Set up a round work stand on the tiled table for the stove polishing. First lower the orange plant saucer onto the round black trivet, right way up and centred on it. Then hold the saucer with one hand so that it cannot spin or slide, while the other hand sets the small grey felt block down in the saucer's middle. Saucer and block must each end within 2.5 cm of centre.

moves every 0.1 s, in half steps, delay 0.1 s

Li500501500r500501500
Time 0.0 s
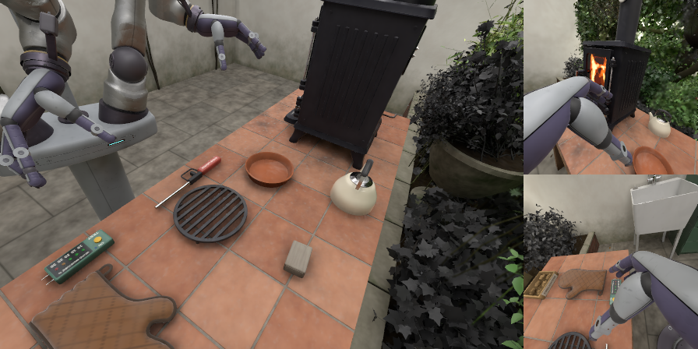C542 R423573329563570467436522426106t516488636i528615637m506616638r482616634 L490553427554566448419527448106t517512636i528385637m506384638r482384634

L501508494504506499500t500494501i499506501m500506500r501506500
L503522486511514496500t500489501i499511501m500512500r501512500
L507540477520522494500t500488501i499513500m500512500r501512500
L511558466528532491500t500488500i499511500m500512500r501512500
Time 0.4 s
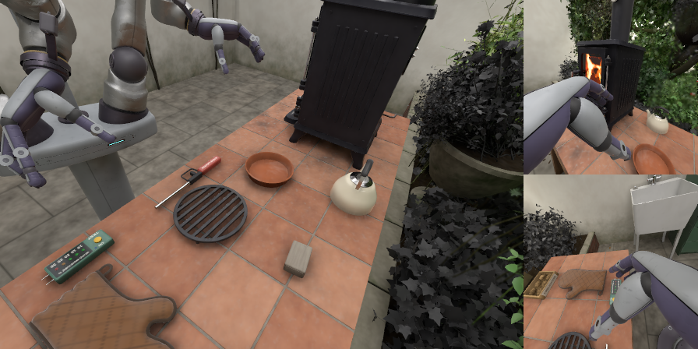C542 R423573329563570467436522426106t516488636i528615637m505616638r482616634 L490556425552568448416531456094t517504637i528394638m506393638r483393634

L513570458533540490500t500489500i499510500m500512500r501512500
L512578453535544489500t500489500i499512500m500512500r501512500
L510580451537546489500t500489500i499511500m500512500r501512500
L510578451537546489500t500490500i499511500m500512500r501512500
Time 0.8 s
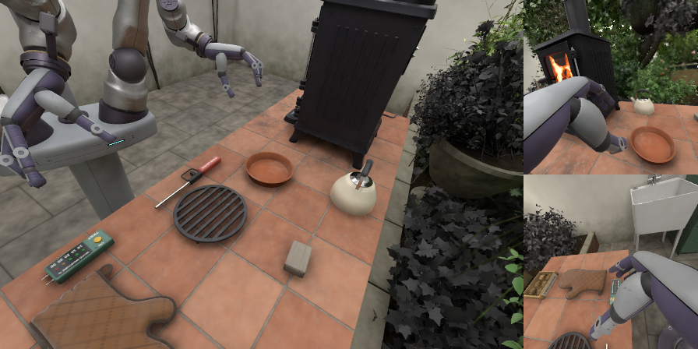C542 R423573329563570467436522426106t516488636i528615637m506616638r482616634 L493574414541579454411545498062t517488637i526411638m506410638r485410634

L512578453537546487500t500491500i499512500m500512500r501512500
L512578453537546487500t500491500i499506500m500505500r500505500
L511574455537546489500t500492500i499506500m500505500r500505500
L511570457535544489500t500498499i500504499
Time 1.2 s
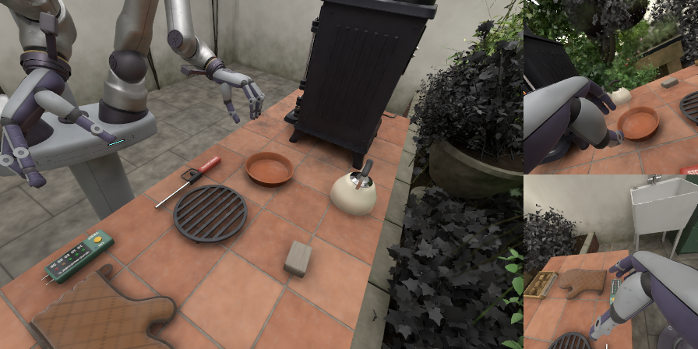C542 R423573329563570467436522426106t516488636i528615637m506616638r482616634 L495590406534587463420547537042t517478637i525420638m506420638r486420634

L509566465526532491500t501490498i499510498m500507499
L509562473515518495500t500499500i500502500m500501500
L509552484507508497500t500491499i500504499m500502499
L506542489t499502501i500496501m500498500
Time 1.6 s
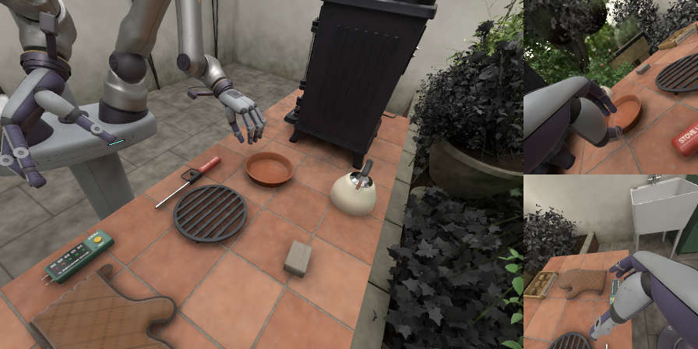C542 R423573329563570467436522426106t516488636i528615637m505616638r482616634 L497605399531591472432542560030t517472636i524427637m506424638r486422634

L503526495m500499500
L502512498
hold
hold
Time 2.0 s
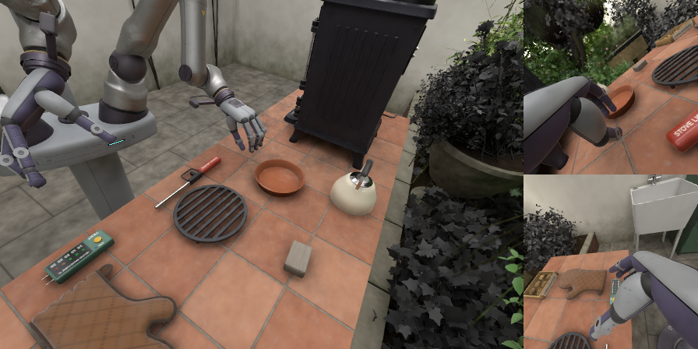C542 R423573329563570467436522426106t516488636i528615637m506616638r482616634 L498609398531591472432542560033t516473637i525424638m505423637r486422634

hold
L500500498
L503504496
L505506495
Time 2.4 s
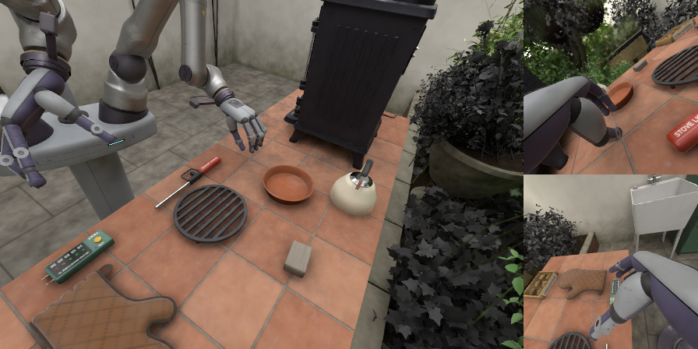C542 R423573329563570467436522426106t516488636i528615637m505616638r482616634 L498609398532591472432542560033t516473637i525424638m505423637r486422634

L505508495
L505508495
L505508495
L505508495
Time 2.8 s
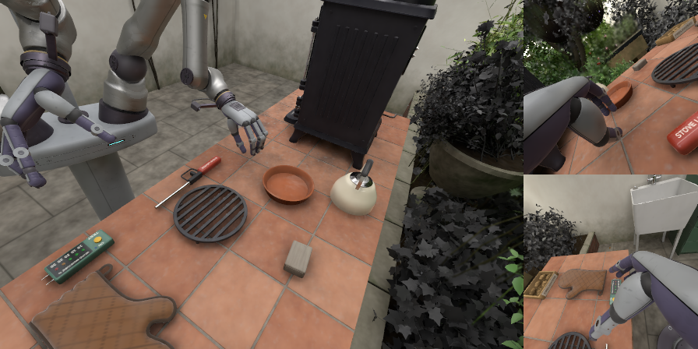C542 R423573329563570467436522426106t516488636i528615637m506616638r482616634 L499611397532591472432542560033t516473637i525424638m506423637r486422634

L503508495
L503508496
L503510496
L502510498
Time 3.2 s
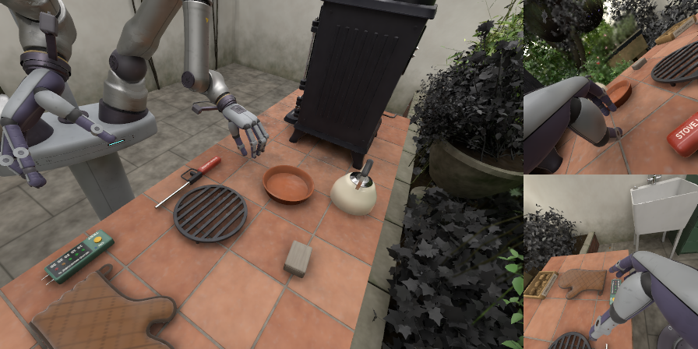C542 R423573329563570467436522426106t516488636i528615637m505616638r482616634 L500613396531591472432542560033t516473637i525424638m506423637r486422634

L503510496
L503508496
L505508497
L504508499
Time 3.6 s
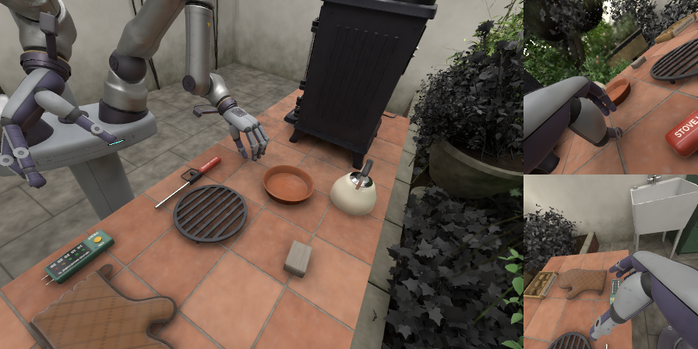C542 R423573329563570467436522426106t516488636i528615637m505616638r482616634 L501615395532591472432542560033t516473637i525424638m506423637r486422634

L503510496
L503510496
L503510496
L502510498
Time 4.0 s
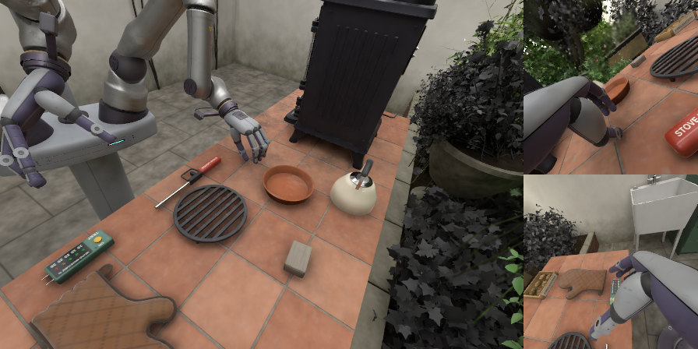C542 R423573329563570467436522426106t516488636i528615637m506616638r482616634 L501617394532591472432542560033t516473637i525424638m506423637r486422634

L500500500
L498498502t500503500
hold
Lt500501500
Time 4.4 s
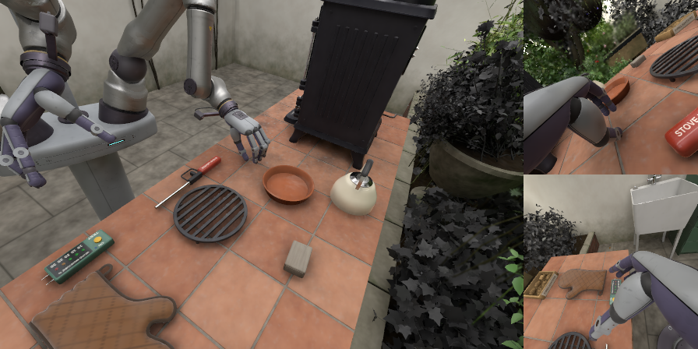C542 R423573329563570467436522426106t516488636i528615637m505616638r482616634 L501617395531591472432542560033t516473637i525424638m506423637r486422634

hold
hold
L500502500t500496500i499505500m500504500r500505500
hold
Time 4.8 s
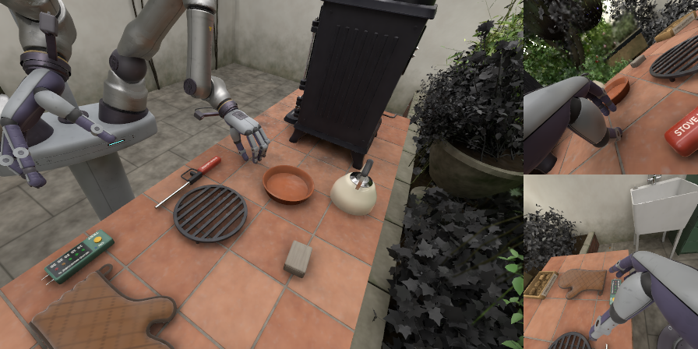C542 R423573329563570467436522426106t516488636i528615637m506616638r482616634 L501617395531591472432542560032t516473637i525425638m506424638r486424634

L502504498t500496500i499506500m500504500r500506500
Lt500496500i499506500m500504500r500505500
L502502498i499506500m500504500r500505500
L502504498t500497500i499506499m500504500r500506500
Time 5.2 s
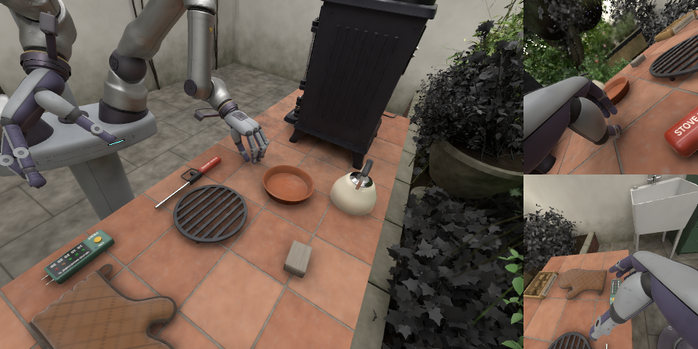C542 R423573329563570467436522426106t516488636i528615637m505616638r482616634 L501617394531591472432542560019t516467637i524433638m505430637r487431634

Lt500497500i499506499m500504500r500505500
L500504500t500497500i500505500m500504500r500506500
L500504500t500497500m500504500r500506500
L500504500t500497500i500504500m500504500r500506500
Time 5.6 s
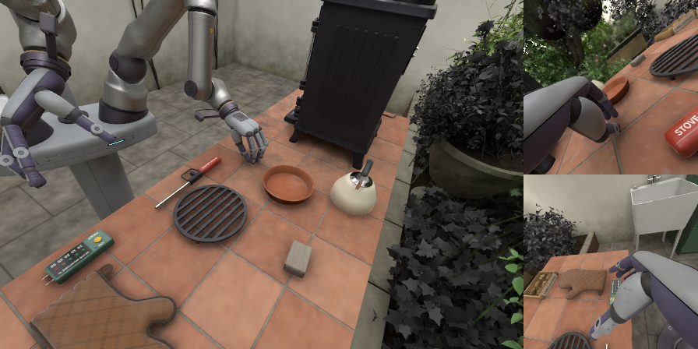C542 R423573329563570467436522426106t516488636i528615637m505616638r482616634 L502618394532591472432542560009t517463636i523439638m505435637r487438634

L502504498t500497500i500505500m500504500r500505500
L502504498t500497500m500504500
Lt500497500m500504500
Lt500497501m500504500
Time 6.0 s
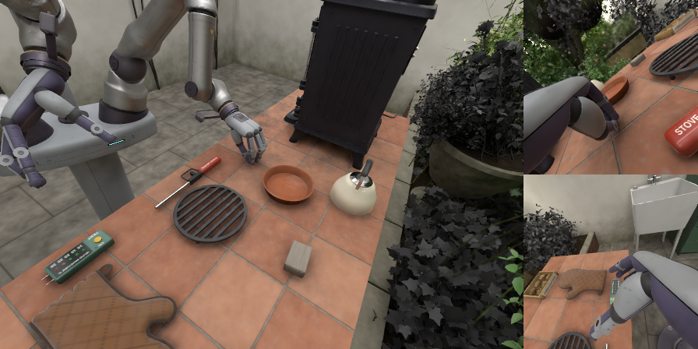C542 R423573329563570467436522426106t516488636i528615637m505616638r482616634 L502618394531591472432542560000t517459636i523444638m505440638r488443634

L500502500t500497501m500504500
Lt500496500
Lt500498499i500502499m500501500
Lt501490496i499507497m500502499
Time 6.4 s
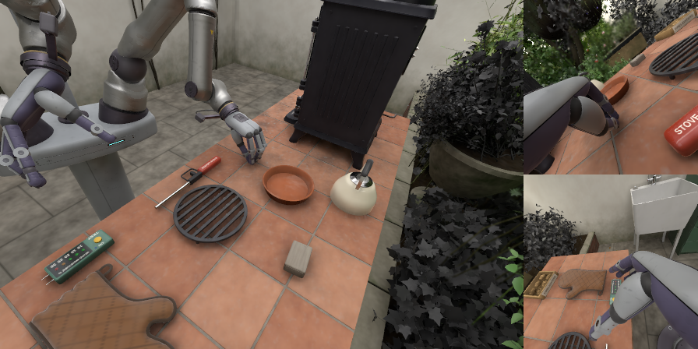C542 R423573329563570467436522426106t516488636i528615637m505616638r482616634 L502618394531591472432542560000t517456637i523443638m506444638r488443634

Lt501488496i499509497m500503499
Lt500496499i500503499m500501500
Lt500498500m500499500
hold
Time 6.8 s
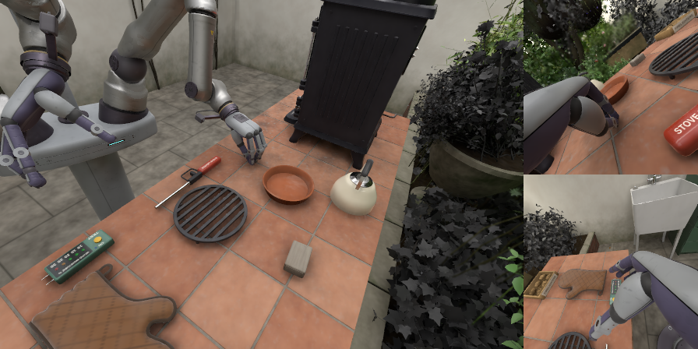C542 R423573329563570467436522426106t516488636i528615637m505616638r482616634 L502619394532591472432542560000t516455636i523443638m505444637r488443634

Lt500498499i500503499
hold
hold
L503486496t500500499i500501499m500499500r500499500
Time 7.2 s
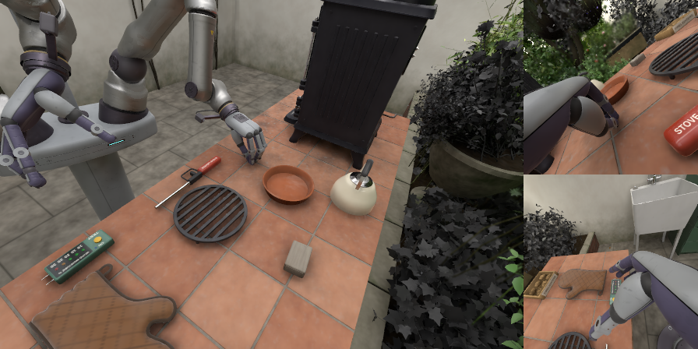C542 R423573329563570467436522426106t516488636i528615637m506616638r482616634 L502619394532591472432542560000t516455636i523443638m506443637r488443634

L506472493500502500500t500507501i501492501m500491501r499492500
L508464489t500515501i501486501m500486501r498483501
L511462486500502500500t500517500i502484500m500482500r499487500
L516468481500504500500t500512500i501487500m500488500r499492499
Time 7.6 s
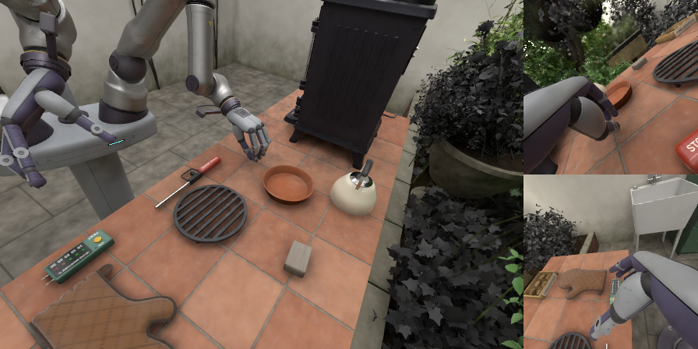C542 R423573329563570467436522426106t516488636i528615637m506616638r482616634 L503613392531591472433542561016t516465637i524433639m506433638r487431635

L523476476i501493499r499494499
L526490471500502500500
L525498468500502500500
L524504472
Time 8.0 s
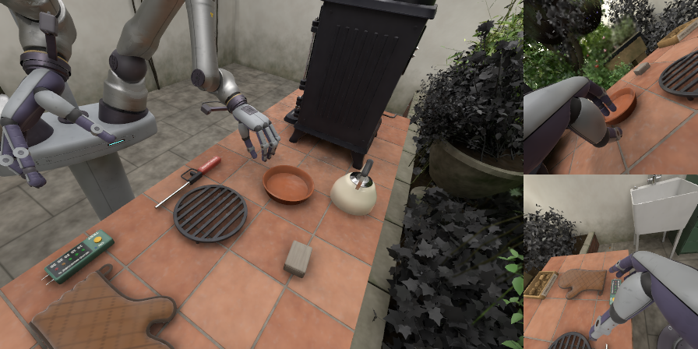C542 R423573329563570467436522426106t516488636i528615637m506616638r482616634 L509609386530591471434542563034t516474637i525424638m505424638r486423634

L521502478500502500500
L511502486
hold
L500500500
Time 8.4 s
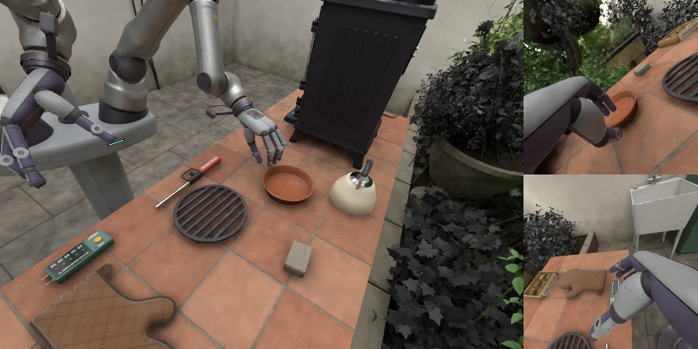C542 R423573329563570467436522426106t516488636i528615637m506616638r482616634 L511609383530591471435542563034t516474637i525424638m505423638r486423634

hold
hold
L502504498
L503508496
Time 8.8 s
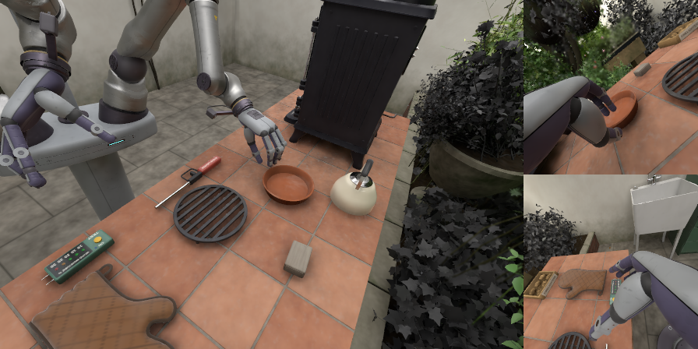C542 R423573329563570467436522426106t516488636i528615637m505616638r482616634 L512609383530591471435542563034t516474637i525424638m506423638r486423634

L501510496
L501510496
L503510496
L503510496
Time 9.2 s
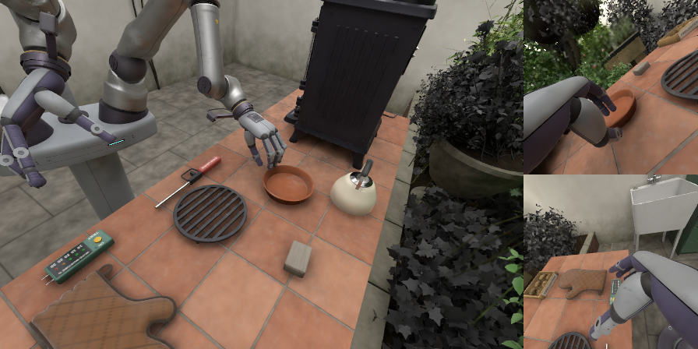C542 R423573329563570467436522426106t516488636i528615637m506616638r482616634 L512612382530591471435542563034t516474637i525424638m505423638r486423634

L503510496
L503510496
L503510496
L503510496
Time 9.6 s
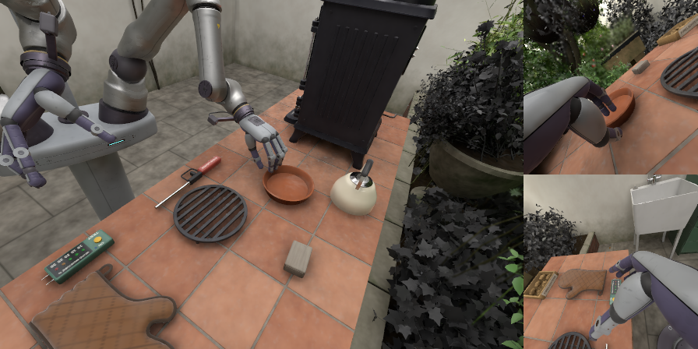C542 R423573329563570467436522426106t516488636i528615637m506616638r482616634 L513614381530591471435542563034t516474637i525424638m505423638r486423634

L503510496
L505510497
L505508497
L503508496
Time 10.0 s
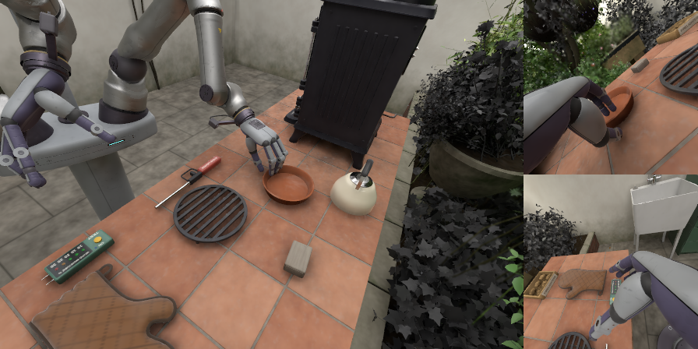C542 R423573329563570467436522426106t516488636i528615637m505616638r482616634 L513616381530591471435542563034t516474637i525424638m505423638r486423634

L502510498
L502512498
L500500500
hold
